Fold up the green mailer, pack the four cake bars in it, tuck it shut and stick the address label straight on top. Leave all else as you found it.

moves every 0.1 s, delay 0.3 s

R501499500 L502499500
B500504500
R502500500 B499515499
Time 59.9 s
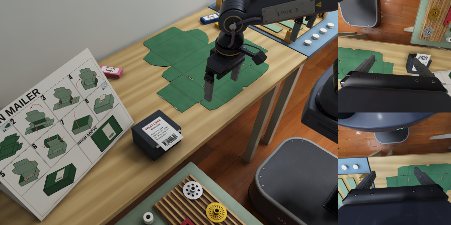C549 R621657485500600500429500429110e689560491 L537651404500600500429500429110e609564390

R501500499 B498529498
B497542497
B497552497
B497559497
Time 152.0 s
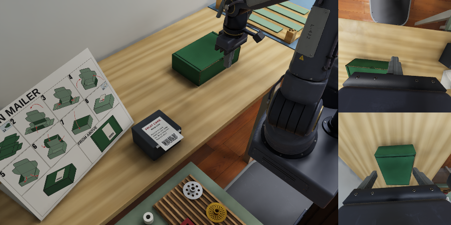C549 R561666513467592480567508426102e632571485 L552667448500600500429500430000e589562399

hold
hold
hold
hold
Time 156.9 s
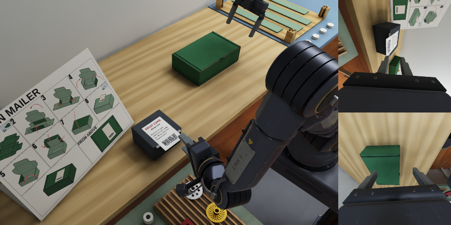C549 R568666505468592479569508428102e642572477 L509676374458533585477406525032e552577332

L491503512
L491500511
L491499510
L495499507
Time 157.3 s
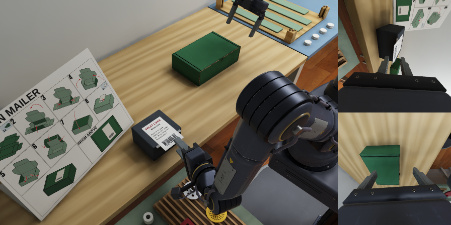C549 R568666505468592479569508428102e642571477 L505683378457529585480405522032e542588328

hold
hold
hold
hold
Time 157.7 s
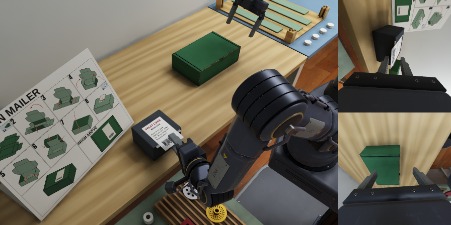C549 R568666505468592479569508428102e642571477 L502683382457529585479405522032e540589329

hold
L501499500500500500468
hold
hold
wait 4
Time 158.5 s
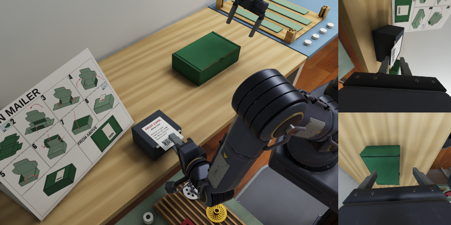C549 R568666505468592479569508428102e642571477 L502683382457529585479405522022e540589329

hold
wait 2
R501499500500500500460 L501496500
R501499500500500500460 L500491501
R501499500500500500460 L499487502
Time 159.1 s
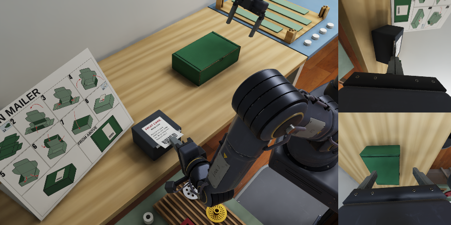C549 R568666505468592479569508428102e642571477 L502683382457529585480405522000e540589329

R501500500500500500460 L498486503
R501500500500500500460 L498484503
R502499500500500500460 L499481502
R502499500500500500460 L503474498
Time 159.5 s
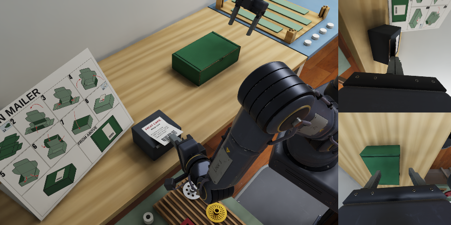C549 R568666505468592479569508428072e641572477 L501679382457529585479405522000e542586331

R501500500500500500468 L506467499
R498500503501500499500 L507472522
R495501506501501498500 L506483549
R492502508501501498500 L508489563
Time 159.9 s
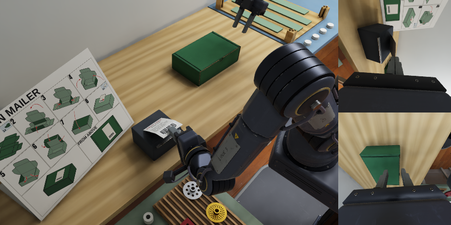C549 R568666505468592479569508428029e641572477 L501670383456530585479405522000e548579333

R492502508502501498500 L512491563
R493500507502500497500 L516493561
R493501507502500497500 L519494562
R493502508502501497500 L520496562
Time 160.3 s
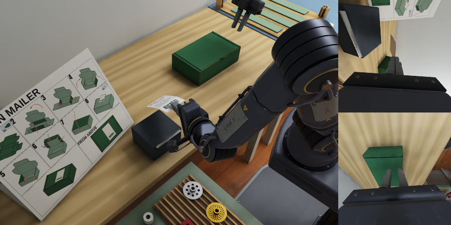C549 R565667507470594481569507428019e638573478 L504663403457530585479405522000e555573339

R493502508502501497500 L521497562
R493501508501501497500 L523499560
R493501507501501498500 L527501560
R493501507502500498500 L528503559e477513544
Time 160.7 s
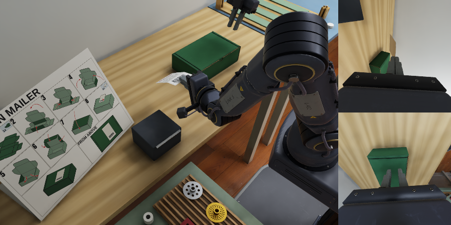C549 R562668511475595484569506427019e633575478 L511661429457529585479405522000e551573346

R493501508502500497500 L527504557e481514548
R492501508502501497500 L529505557500500500500e487514554
R493501507502501497500 L530505556e494514557
R493501507502501497500 L533506554e499515557
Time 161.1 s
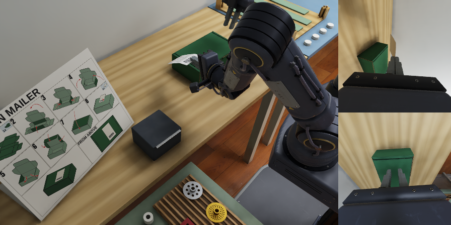C549 R559668514478597486568505427019e629578479 L521662455457529585479405522000e541577361

R493501507501501497500 L537508553e504517558
R493501508501501497500 L541510550e510518558
R493501507502500498500 L540509544e514517552
R496500504 L527506527
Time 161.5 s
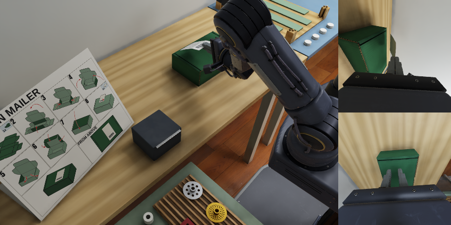C549 R555669517483598489567504426019e623581479 L534664479457530585479405523000e538583384

hold
L501499499
hold
hold
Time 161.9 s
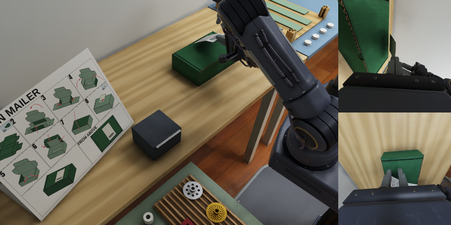C549 R553670520485598490568503426019e619585479 L547668495457530585479405523000e542590405

hold
hold
L500499499
hold
L500499499
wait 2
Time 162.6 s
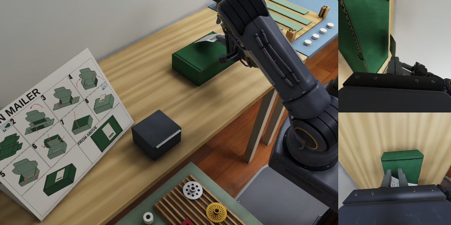C549 R553670520485598490567503426019e619585479 L546668494457530585479405523000e542590405

R492501491 L502507499
R482502483500501500500 L503515498
R475505476 L503516497
R473507474 L503513496
R475510476 L504513496
R480513481 L504513496
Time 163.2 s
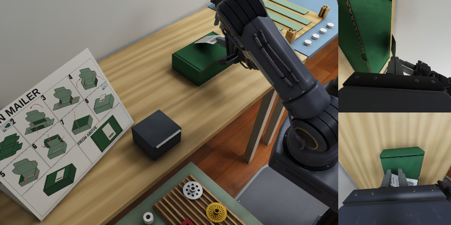C549 R549670517485598490567503426019e617585478 L547671494457530585479405523000e542592407

R488515488 L504513496
R495516494 L503511496e495512505
R500517498 L503509497
R500516500500500500500 L501506499
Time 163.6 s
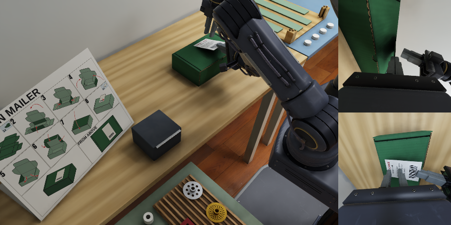C549 R538675507485598491567503426019e610589474 L548677493457530585479405523000e541597411

R501513500e493507500
R501511499
R501506499 L501499500
hold
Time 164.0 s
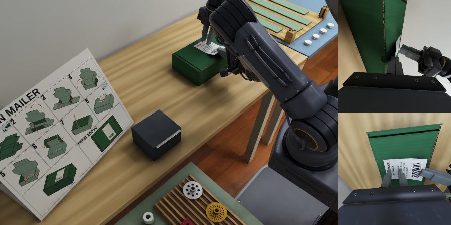C549 R537682506485598490567503426019e608592475 L549681492457530585479405523000e539600412

hold
L501498500500500500514
L501498500500501500513
hold
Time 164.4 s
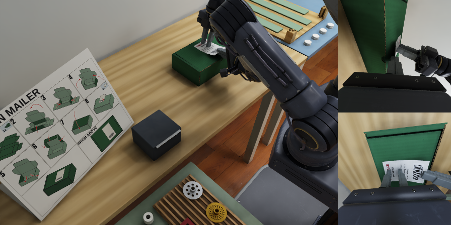C549 R537684506485598491567503426019e607593474 L549682492457530585479405523000e539601413

hold
hold
hold
hold
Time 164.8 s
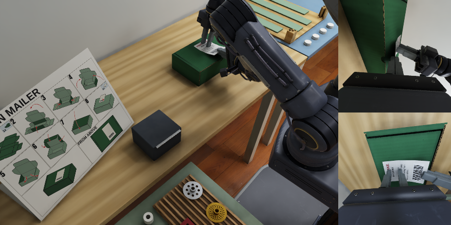C549 R537684506485598490567503426019e606593474 L549681492457530585479405523004e539600412

hold
hold
L509497490
R501501499 L519493480
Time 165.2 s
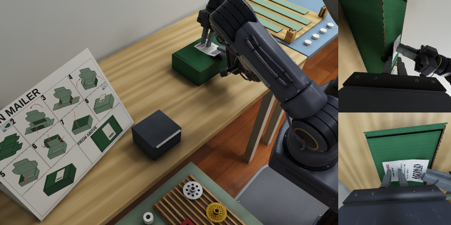C549 R537684506485598490567503426019e606593474 L549681492457530585479405523013e539600412

R502493498 L530487475e510491503
R505485495 L537481475e514490504
R517483482 L535471482
R528491470 L528463490
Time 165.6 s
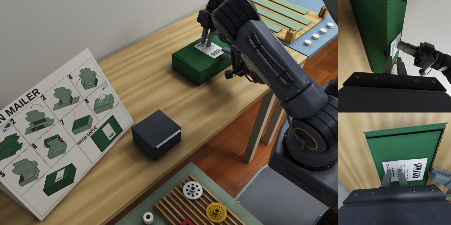C549 R537684506485598490567503426019e606593474 L554679487457530585479405523013e541599412

R523502473 L520458495
R512512486 L514461497e512472476
R504515495 L507476499e506484483
R502514499 Le502495494
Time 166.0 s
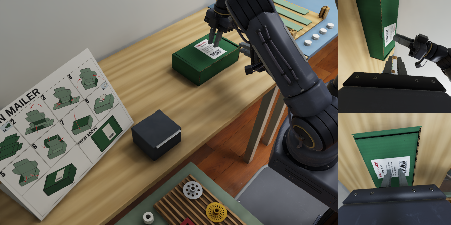C549 R545680497485598491567503426019e613584471 L568666480458530585479405523013e548590411

R501508500
hold
hold
L500499499
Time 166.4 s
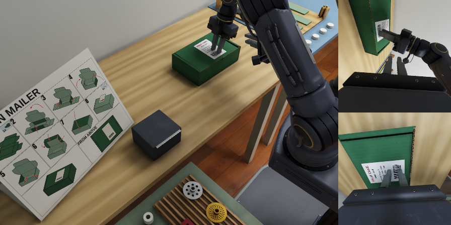C549 R546685495485598491567503426019e613584470 L570658480457530585479405523013e551582404

R502501500500500500531 L500499499500500500537
R505486503
R510470508
R516462514
R522466518
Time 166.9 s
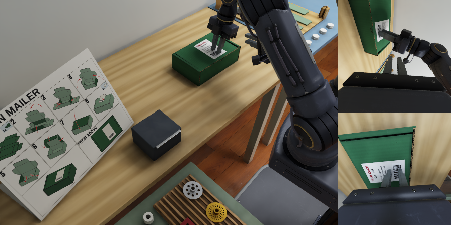C549 R547685495485598490567503426019e613584470 L570658480457530585479405523013e551582404

R526470522
R527473523
R528474523e519491503
R526475522
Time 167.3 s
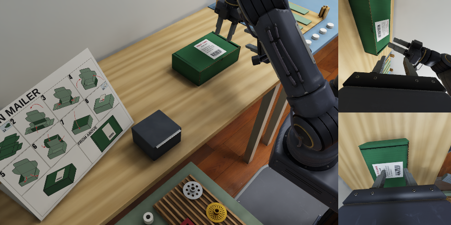C549 R554670502485598491567503426050e621578471 L570658480457530585479405523050e551581404

R516483513
R506494504
hold
hold
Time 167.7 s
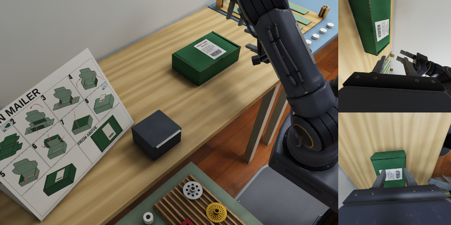C549 R565660512485598491567503426050e630573472 L570658480457530585479405523050e551581404

hold
hold
hold
hold
